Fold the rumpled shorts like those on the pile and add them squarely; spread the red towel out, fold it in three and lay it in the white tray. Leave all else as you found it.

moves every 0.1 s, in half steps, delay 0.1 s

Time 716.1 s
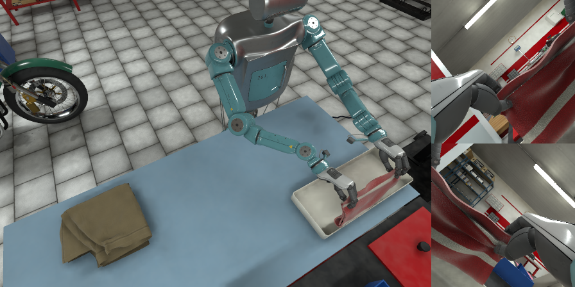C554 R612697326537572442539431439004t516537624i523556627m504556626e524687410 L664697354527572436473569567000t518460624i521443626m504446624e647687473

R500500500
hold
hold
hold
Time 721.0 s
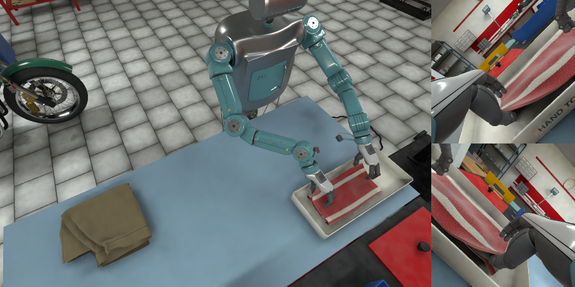C554 R602726345512597481552478418047t515516624i521578625m504578626e520689410 L655726372508598479462522590047t515484624i521422625m504422625e649688477

R500496500504500502500 L500498502506500500500
R500496502504500502500 L500498502504500500500
R500496502504500502500 L500496500504500502500
R500496500504500502500 L500496500504500502500
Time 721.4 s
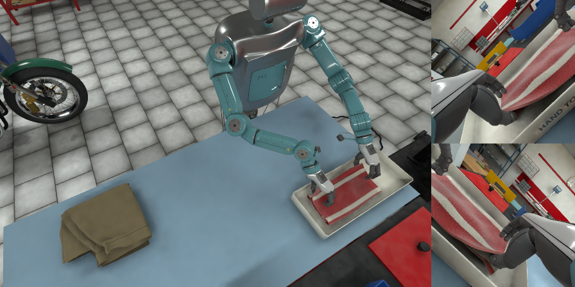C554 R602725345510598484553481417047t515516625i521577625m504578625e521687410 L654725372507598483462519591046t515484624i521422625m504422625e649686475

R500496500504500502500 L500496500504500502500
L500498500504500500500
R498498500502500502500 L500498500
R498500500
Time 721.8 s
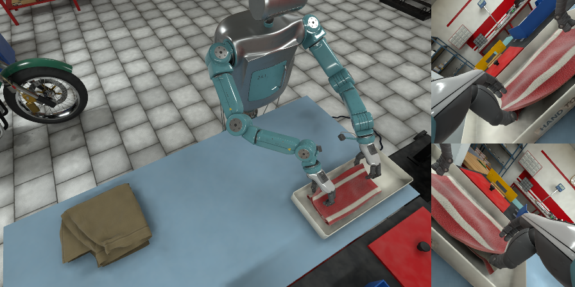C554 R602725345509599486553484417047t515516625i521577625m504578625e522686409 L655725372506599485462516591046t515484624i521422625m504422625e649685474

R500500500
hold
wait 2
R492500498 L506498506
R482498495 L513498513502500502500
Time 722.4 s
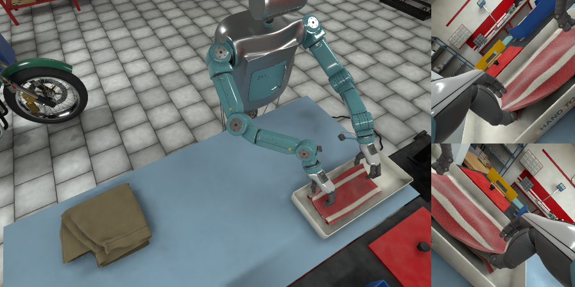C554 R602725345508599487553485417047t515516625i521577625m504578625e522686409 L655725372506599486462516591046t515484624i521422625m504422625e649685475

R474496492 L519498517
R470494492502498502500e473496488 L525496520502500502500
R465490488 L531492524504500500500
R463482486504500502500 L533486524504500500500
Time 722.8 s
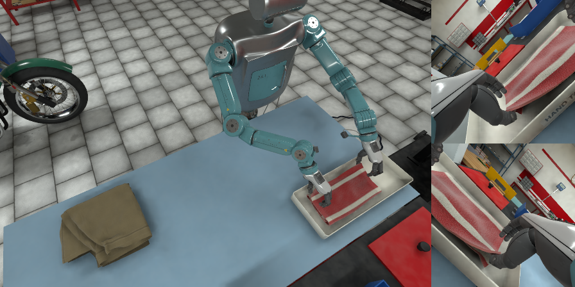C554 R597724344508599488554485417047t515516625i521577625m504578625e518686408 L658724376505599487462514591046t515484624i521422625m504422625e652685477

R469478490 L527480520504500502500
R476472494504500502500 L517474515504502502500
R484468497504498502500 L511468511504502502500
R488462499504498502500 L505460508504502502500
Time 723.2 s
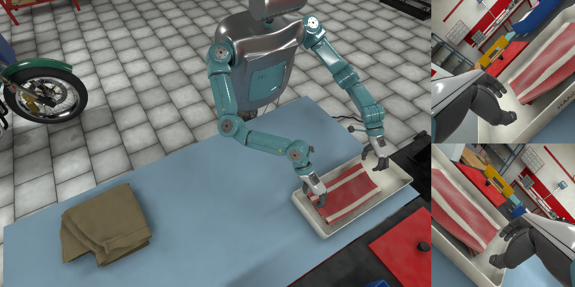C554 R590719342506599490554488417047t515516625i521577625m504578625e513685406 L664720380504599490462511592046t515484624i521422625m504422625e656684480

R490458503504498502500 L503454510504500502500
R492456505504498502500 L501452510506500500500
R494458506504500502500 L499454510506502500500
R496458508504500502500 L496456508504502502500
